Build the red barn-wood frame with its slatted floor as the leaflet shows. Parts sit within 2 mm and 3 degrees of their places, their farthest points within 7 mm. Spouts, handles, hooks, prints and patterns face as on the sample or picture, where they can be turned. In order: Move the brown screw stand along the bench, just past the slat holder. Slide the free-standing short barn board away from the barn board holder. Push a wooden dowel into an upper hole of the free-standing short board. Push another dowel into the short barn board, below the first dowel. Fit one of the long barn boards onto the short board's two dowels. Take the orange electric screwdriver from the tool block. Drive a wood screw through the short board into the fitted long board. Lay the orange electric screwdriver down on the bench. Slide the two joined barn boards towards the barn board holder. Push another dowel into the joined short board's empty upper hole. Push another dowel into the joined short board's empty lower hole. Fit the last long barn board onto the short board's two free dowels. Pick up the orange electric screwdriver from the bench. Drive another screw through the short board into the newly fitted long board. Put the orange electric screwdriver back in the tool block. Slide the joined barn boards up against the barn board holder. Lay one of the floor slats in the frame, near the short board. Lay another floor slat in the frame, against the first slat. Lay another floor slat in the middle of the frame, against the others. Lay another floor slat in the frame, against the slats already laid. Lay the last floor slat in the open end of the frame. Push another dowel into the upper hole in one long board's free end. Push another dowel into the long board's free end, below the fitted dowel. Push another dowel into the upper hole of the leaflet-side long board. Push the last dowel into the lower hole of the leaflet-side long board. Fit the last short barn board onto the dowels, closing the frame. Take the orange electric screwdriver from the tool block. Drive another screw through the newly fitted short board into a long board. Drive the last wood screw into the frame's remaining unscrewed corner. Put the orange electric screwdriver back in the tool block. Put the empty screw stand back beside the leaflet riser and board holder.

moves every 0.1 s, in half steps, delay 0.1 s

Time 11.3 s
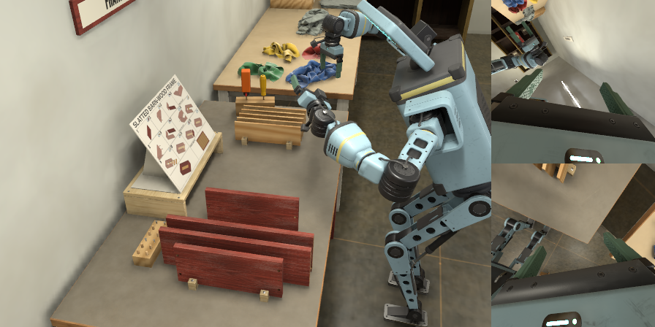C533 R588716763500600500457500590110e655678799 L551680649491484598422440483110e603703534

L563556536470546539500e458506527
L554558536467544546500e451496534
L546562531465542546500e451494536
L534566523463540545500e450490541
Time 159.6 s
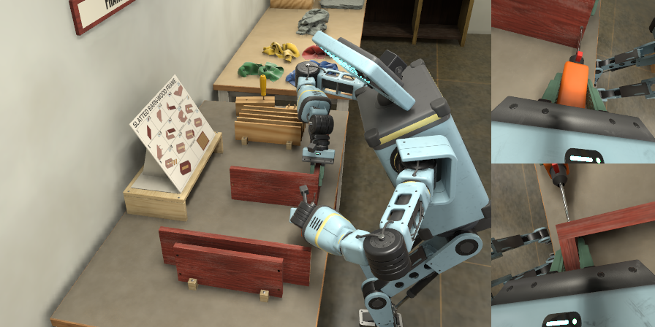C533 R555758608490591460403500523019e556696706 L548764569518565574597499477042e579707465

L491490471500498500500
L486472478498492500500
L477452485496484501500
L468432493494476499500
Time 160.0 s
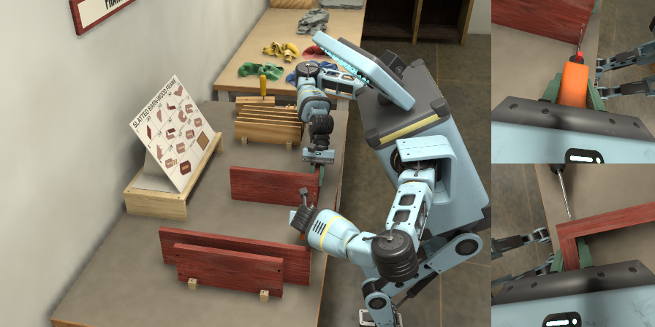C533 R555758607490591459403500523019e556696706 L546761563516565575598500480042e583706463

L455424499496470499500
L436438502496468501500
L418460505496468501500e471480511
L404480506498466500500e457480521
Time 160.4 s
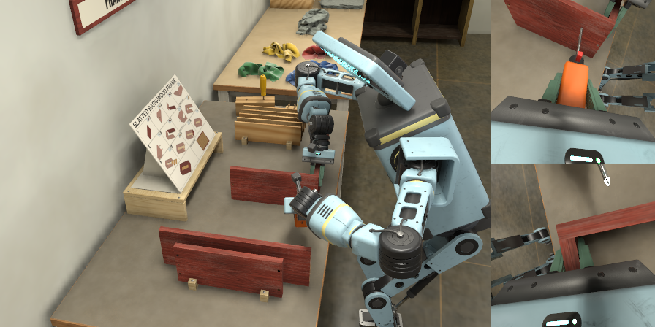C533 R555758607490591459403500523019e556696706 L536747563500568573600499501042e584702462

L395494505498466500500
L389500504500466500500
L391500504500466502500
L397508505500466502500
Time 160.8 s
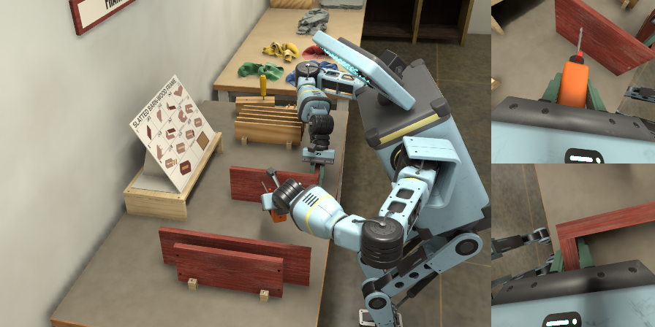C533 R555758607490591459403500523019e556696706 L513745565482569570597499526042e574699468

L405518503500466502500
L423538500503468504500e464500528
L439558500505468503500
L453576498505466503500
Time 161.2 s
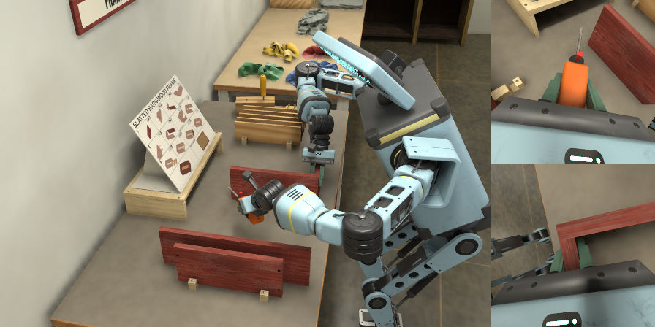C533 R555758607490591459403500523019e556696706 L493749566464569563587500549042e564699474

L467588497505468503500
L479580497505474503500
L488568498505480503500
L493550497502488502500
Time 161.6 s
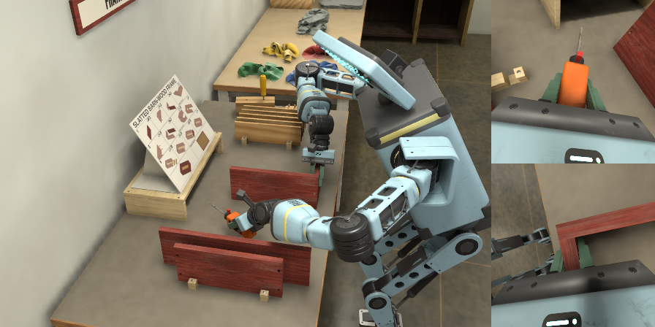C533 R555758607490591459403500523019e556695706 L485764566450566556575500566042e560706478

L498534498500494500500
L498520498
L502528498
L503530495
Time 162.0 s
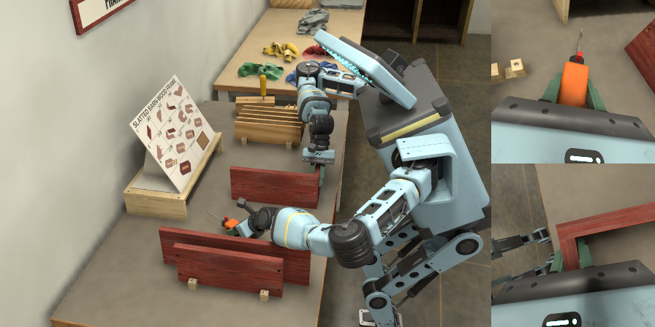C533 R555758607490591459403500523019e556696705 L483771566444563553569501572042e560712480

L505534495499500496524
R493502497500500500500 L493506495500500498500
L493508495500500498500
hold
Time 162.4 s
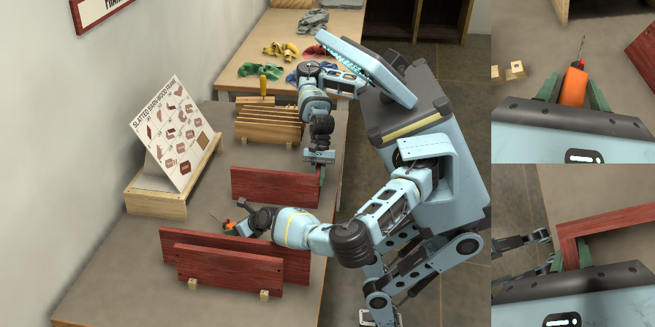C533 R556758607490591459403500523019e556696705 L483771567443562553569501572055e560712480

hold
hold
L498496502500500500500
L499490504
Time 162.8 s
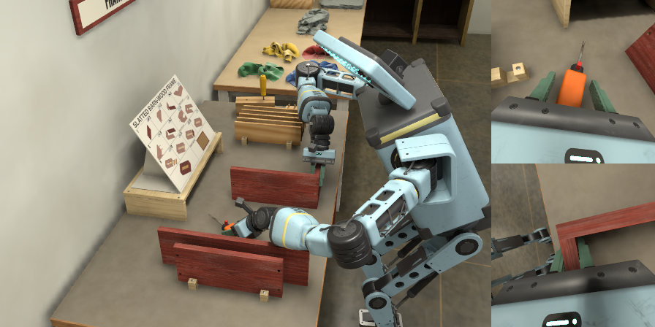C533 R556758607490591459403500523019e556696706 L481771567443562553569501572066e559712480

L499484506
L501488504
L500496502
hold
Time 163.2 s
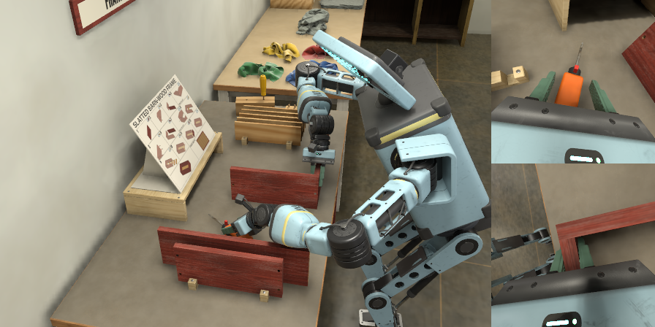C533 R555758607490591459403500523019e556696706 L481768568443562553569501572066e559712480

hold
hold
L502488498
R495502497 L504474497
R495502493 L504460497499498494500
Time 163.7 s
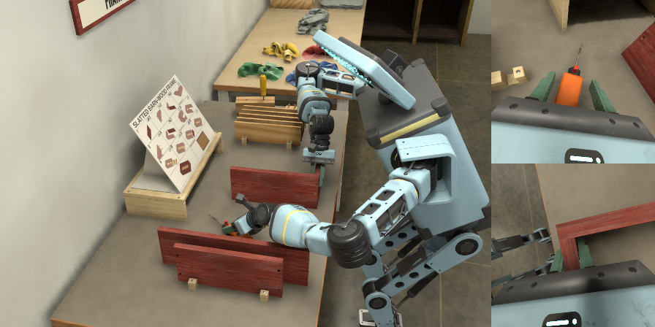C533 R555758607490591459403500523019e556696706 L482767567443563553569501572066e559711480

R492502487 L504454499496496487500
R492502477 L502452502493492479500
R491504467 L503456506492488473500
R489502457502496500500 L502462510489486469500e469454531
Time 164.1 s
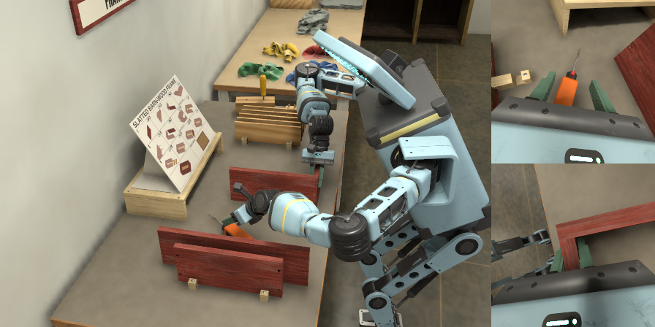C533 R554758605490591459403500524019e555696704 L482758567447569549566498575066e558705480

R488502449 L502464514489486467500
R487500447 L503466520489486469500
R489500447502494500500 L502470524487486470484
R489498447500492500500e484494450 L501474528485484470500
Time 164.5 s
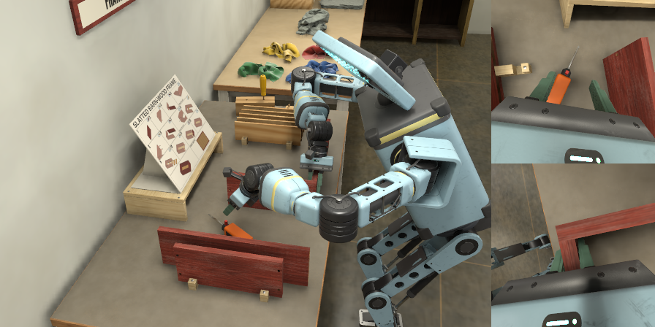C533 R552759596490591459403500525019e551697694 L483749570460584537556490582066e552696488

R490496449 L501474532485482472500
R488496449 L502476534485484472500
R490494449500494500500 L502478536483484472500
R491494455500492498500 L500482536484482474500
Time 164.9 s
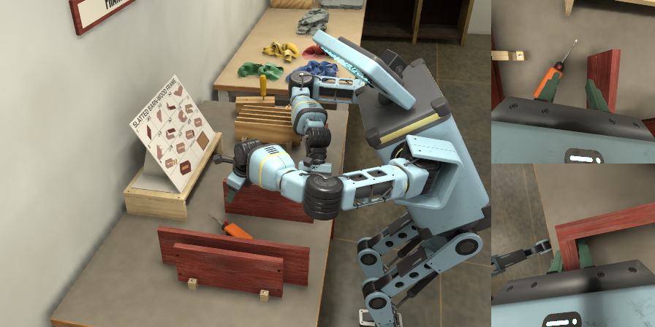C533 R549759586490591460403500524019e547697684 L484743577476594523543490590050e543689502

R492494465 L500488536482482475500
R496496474 L502496538482484477500
R497494482 L502500536485486480500
L502502526488490486500
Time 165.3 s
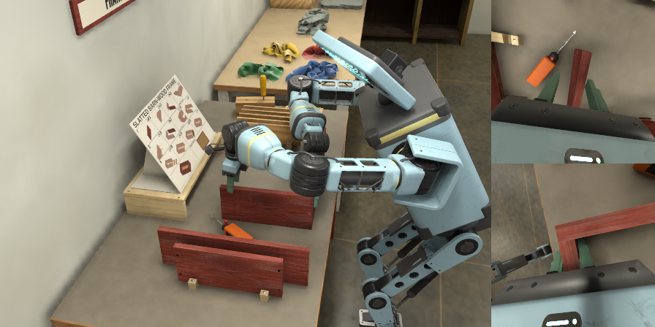C533 R547759578491591460403500523019e546698677 L484740585493600507529496595050e537685521

L502502514492492491500
L501500506
hold
hold
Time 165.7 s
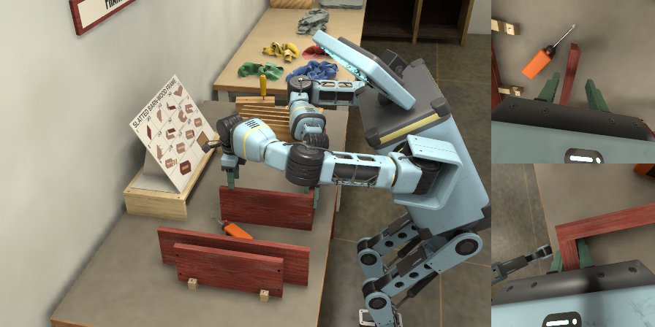C533 R547759577491591459403500522019e546698676 L484741589500600500523500597050e536685531

hold
hold
L500500498
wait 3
R502496500500494500531
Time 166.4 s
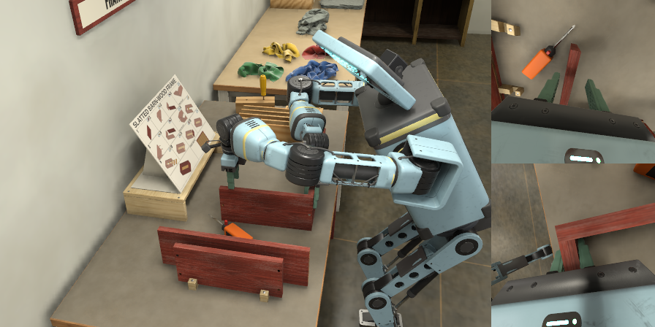C533 R547759577491591459403500522019e546698676 L484740589500600501523500597050e536685531

hold
hold
L498502500
hold
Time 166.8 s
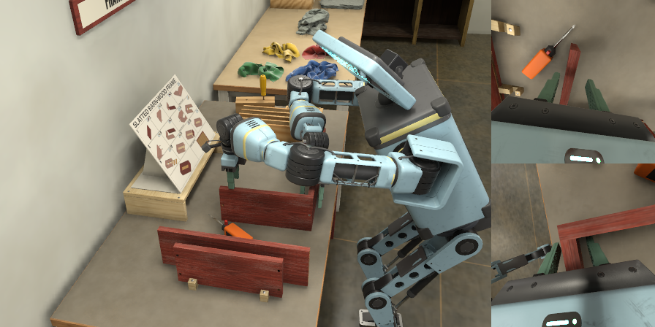C533 R547758577491591459402500520050e546697676 L484740589500600501523500597050e536685531

L500500500
R500496500
R500484500
R500462500
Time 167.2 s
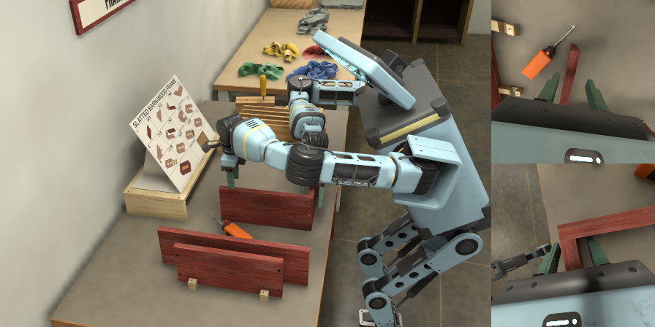C533 R547757577492591459402500520050e546697676 L484741589500600500523500597050e536685531

R500434500e504458499
R499422508502500500500e506448511
R500422524e509450521 Le500496502
R504442550506500499500
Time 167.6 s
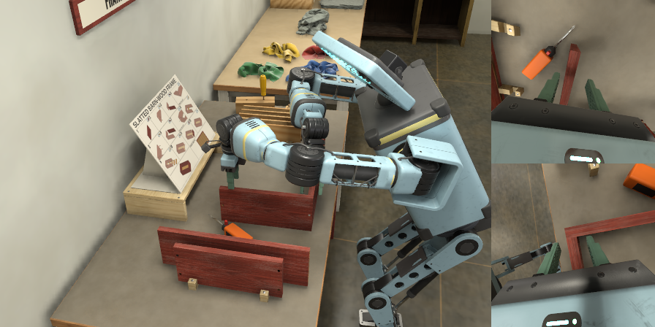C533 R547743579492591460402500520050e547689677 L484741589500600501523499597050e536686531

R505468580512502498500
R508496602515500495500
R506502612515500495500
R506508614515500495500e536492583
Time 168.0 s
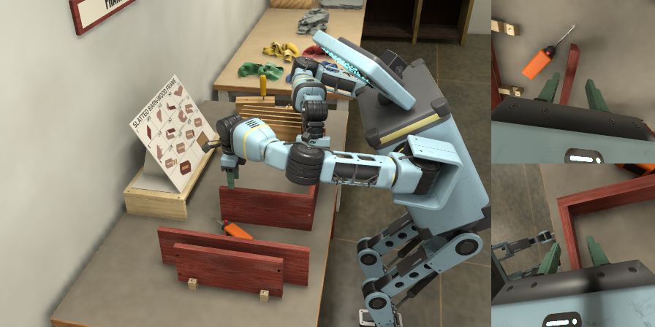C533 R549737594493594467402500520050e551684690 L484741589500600501523499597050e536685531

R508510614518500497500
R508510614518500497470
R508510614517500495500
R509512616517500495500e553506576
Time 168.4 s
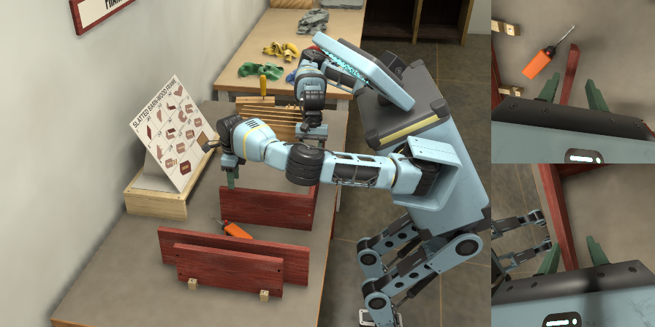C533 R551739622496598479402500520050e559683708 L484740589500600501523499597050e536685531

R509510616517502495500e561500575
R506510614518502497500
R508510614518500497500
R506508612516500497500
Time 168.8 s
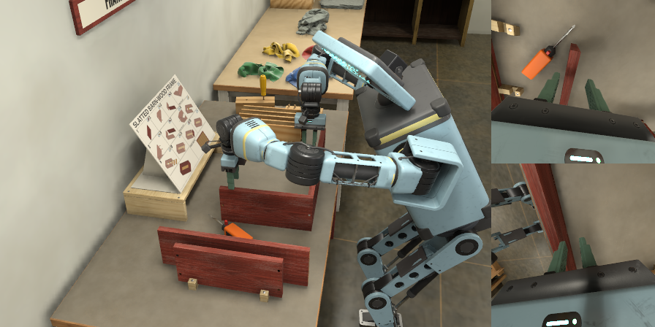C533 R553741647499600492402501521020e573685725 L484741589500600501523500597050e536685531

R506510614517500495500e572512555
R508510614517500495500e572510547
R506508614518500497500
R506508614518500497500
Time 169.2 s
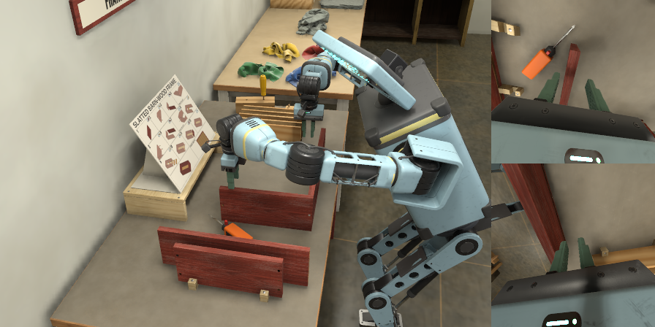C533 R555743672502600503402501521020e589688737 L484740589500600501523499597050e536685531

R506508614518500497500
R506508614518502497500
R506508614518502497500
R506508614518500497500
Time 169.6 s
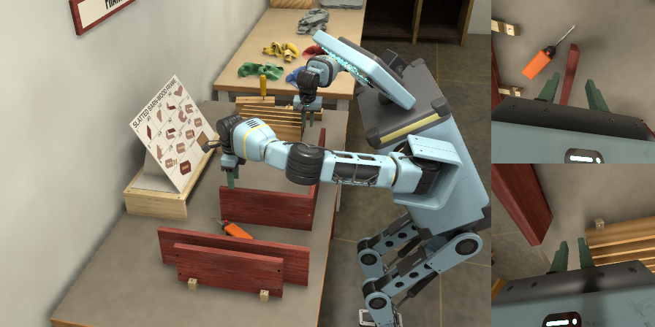C533 R557745698504599516402501522020e606693744 L484741589500600501523499597050e536685531

R506506614518500497500
R507506616518500497500
R506506614518500497500
R504508615518500497500
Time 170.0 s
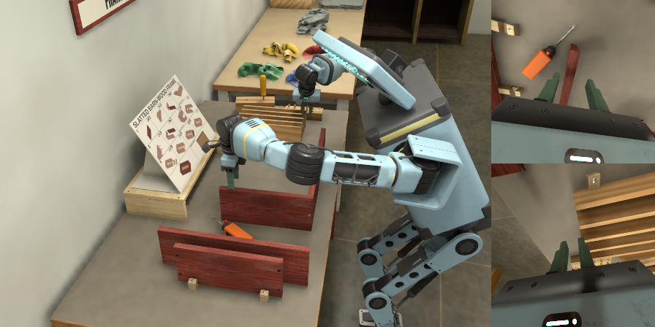C533 R559746723507596527402501522020e620698747 L484741589500600501523499597050e536685531

R504510615518500497500
R506518612518500497500
R505530607518500497500
R504540597518500497500
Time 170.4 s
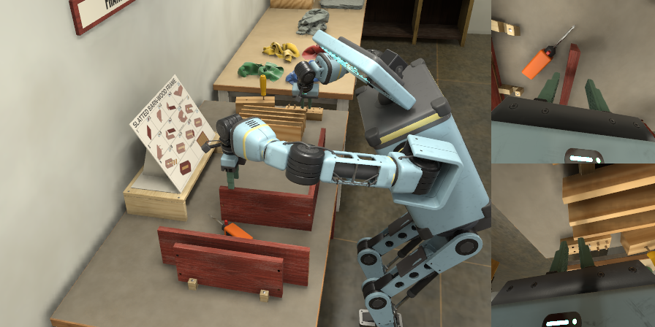C533 R561750747510592539403501522020e629700748 L484741589500600501523500597050e536685531

R502546589516500499500
R501540571514500500500
R499528547
R498516523504498501500
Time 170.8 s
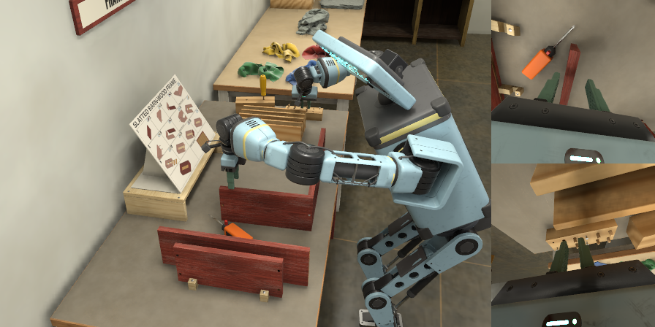C533 R562758764512587548403501523020e632701748 L484741589500600501523500597050e536685531

R499506508
R498500502502500500500
hold
hold
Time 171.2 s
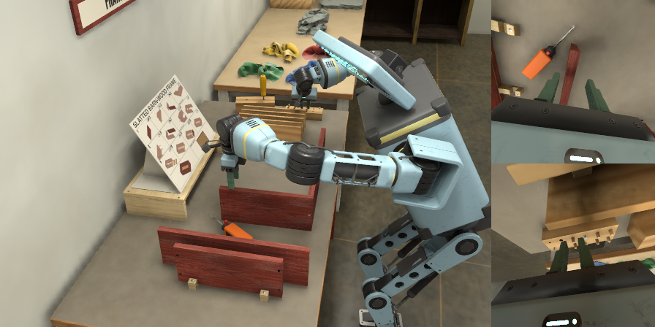C533 R562760766512586549403500523020e632701748 L484740589500600501523500597050e536685531

L497510496
L497522494
L495538493
L495552495498500500500
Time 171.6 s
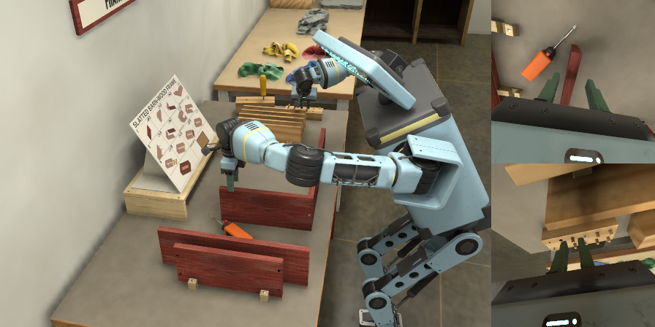C533 R562760766512586549403500523020e632701748 L483744589500600501523499597050e536686531

L497568496
L498574500
L500568500
L500554500
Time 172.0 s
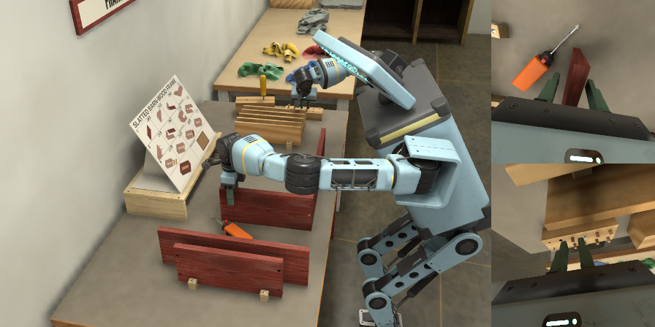C533 R562760766512586549403500523020e632701748 L483759588500600500524500597050e535693531

L500534500
L500518500
L500508500
hold
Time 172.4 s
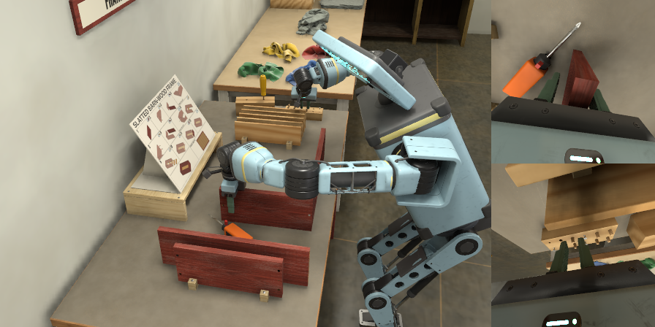C533 R562760766512586549403500523020e632701748 L483765588500600500524500597050e534697531

hold
L500498500500500500460
L500498500500500500460
L500500500500500500460
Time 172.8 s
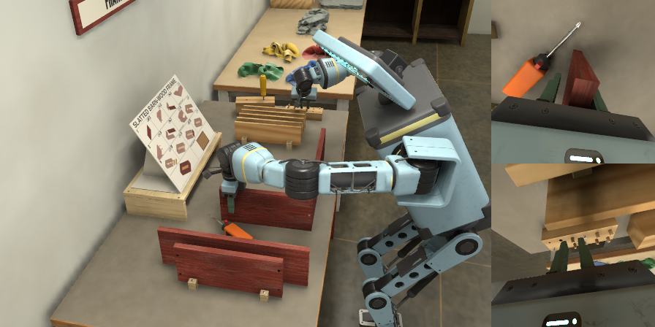C533 R562760766512586549403500523020e632701748 L483765588500600500524500597039e534697531

L500500500500500500469
hold
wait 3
R500502502
R503506506
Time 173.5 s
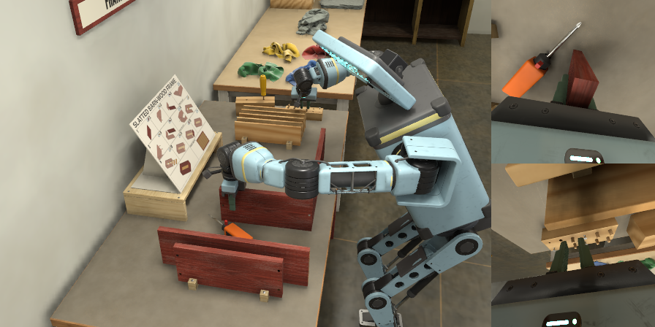C533 R562760766512586549403500523020e632701748 L483765588500600499523501597019e534697531

R506508513
R507512521
R508516527
R511520529
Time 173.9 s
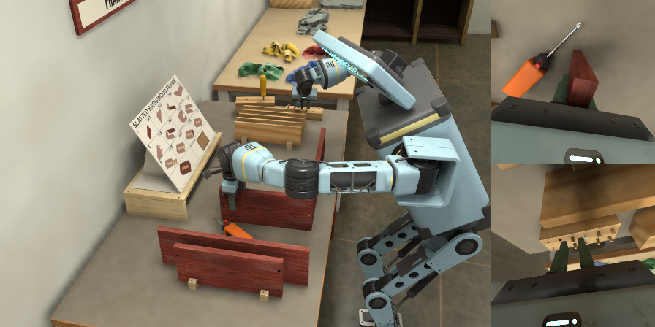C533 R563762769512586549403500523020e633702748 L483765588500600499523501597019e534697531

R510520525
R507518521
R504516512
R501516504
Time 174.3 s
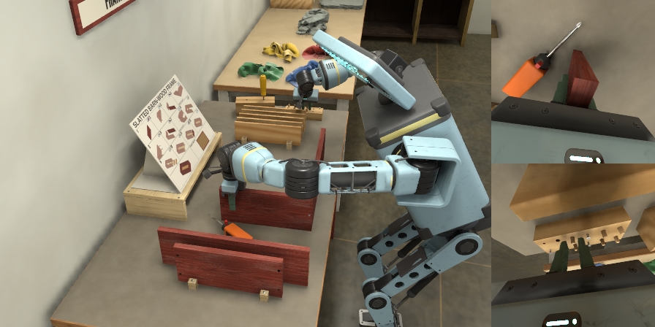C533 R565765774512586549403500523020e634702748 L483765588500600499523501597019e534697531

R500512500
R500506500
hold
hold
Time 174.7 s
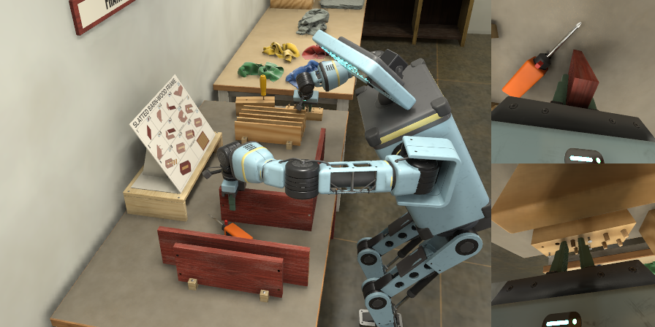C533 R565768775512586549403500523020e634702748 L483765588500600499523501597019e534697531

R500504500500500500480
hold
hold
R500504500498500500500
hold
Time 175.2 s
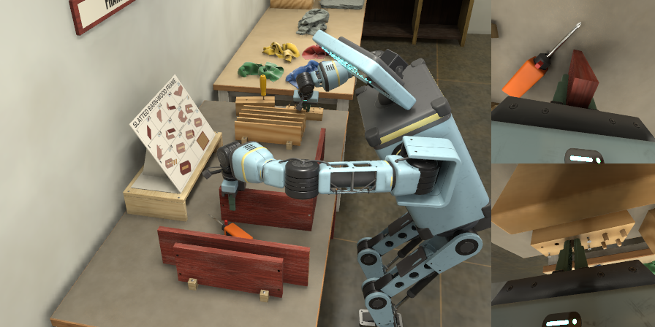C533 R565768775511586549403500523006e634702748 L483765588500600499523501597019e534697532

hold
hold
hold
hold
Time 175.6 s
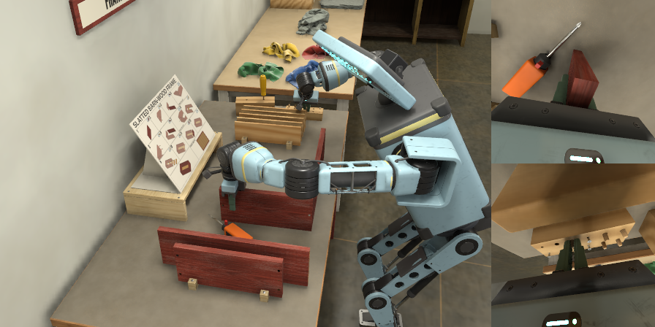C533 R565768775511586549403500523006e634702748 L483765588500600499523501597019e534697532

R500500500
R500494500
R500482500
R500470498
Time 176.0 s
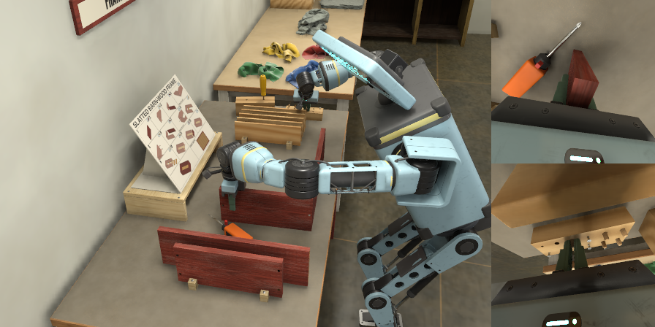C533 R565767776511587549403500523006e634702748 L483765588500600499523501597019e534697531

R497460492498500500500
R491452483494500501500
R482442464488500502500
R473434448482500503500
